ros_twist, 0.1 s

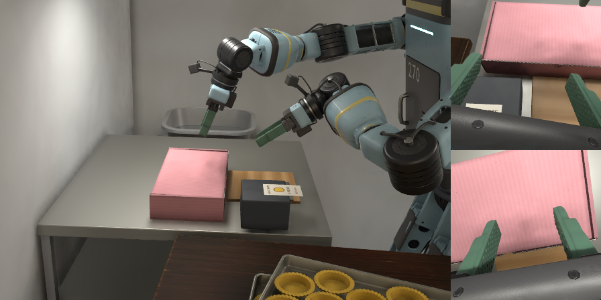R 648 42 166, 35 -1 -94, 0 -100 1, 59. L 502 158 180, 82 5 -57, -7 -98 -19, 94. Base. Camera 569 1329 580, 2 -94 -35, -100 -3 3

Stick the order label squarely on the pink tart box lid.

right_twist: {linear: {x: 0.000, y: 0.000, z: 0.000}, angular: {x: 0.00, y: 0.00, z: 0.00}}
right_gripper: {position: 0.059}
left_twist: {linear: {x: -0.067, y: 0.026, z: -0.016}, angular: {x: 0.46, y: -0.13, z: -0.15}}
left_gripper: {position: 0.091}
cmd_vel: {linear: {x: 0.000, y: 0.000}, angular: {z: 0.00}}
